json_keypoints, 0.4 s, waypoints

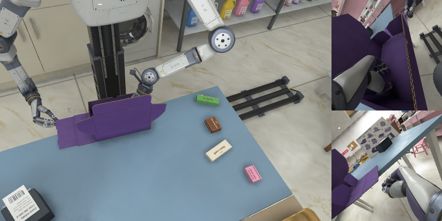R 145 -334 797, 64 72 -25, 75 -67 -1, 0, tips 15 42 124, 21 52 126, 4 50 125, -12 51 122, -28 53 109. L 286 -7 839, 16 1 -99, -32 94 -5, 26, tips 15 -26 124, 21 -67 126, 4 -67 126, -12 -68 121, -28 -70 109. Base. Camera 916 -237 1856, -49 31 -81, 42 90 9
{"right": {"points": [67.9, -420.6, 827.7, 137.7, -327.4, 797.2, 152.6, -340.7, 797.1], "thumb": [14.6, 41.8, 124.3], "index": [21.4, 51.6, 125.7], "middle": [4.2, 50.3, 124.9], "ring": [-12.3, 50.7, 121.7], "little": [-27.7, 53.0, 109.5]}, "left": {"points": [267.8, -7.4, 957.2, 278.9, 15.2, 837.6, 293.9, -28.6, 839.7], "thumb": [14.8, -26.1, 124.0], "index": [21.2, -67.4, 125.5], "middle": [4.3, -67.5, 125.5], "ring": [-12.5, -68.0, 121.2], "little": [-27.7, -69.8, 108.9]}, "base": [0.0, 0.0, 0.000]}

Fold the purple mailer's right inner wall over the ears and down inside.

{"right": {"points": [90.2, -403.3, 836.7, 159.8, -310.0, 805.5, 174.7, -323.3, 805.6], "thumb": [15.0, 45.3, 123.0], "index": [21.3, 49.0, 124.7], "middle": [4.2, 49.4, 124.4], "ring": [-12.3, 50.8, 121.8], "little": [-27.8, 53.1, 109.5]}, "left": {"points": [267.4, -5.1, 950.0, 278.4, 16.7, 830.2, 293.6, -27.4, 832.7], "thumb": [21.8, -26.1, 125.0], "index": [21.2, -67.7, 125.7], "middle": [4.3, -67.3, 125.5], "little": [-27.9, -70.3, 108.8]}}
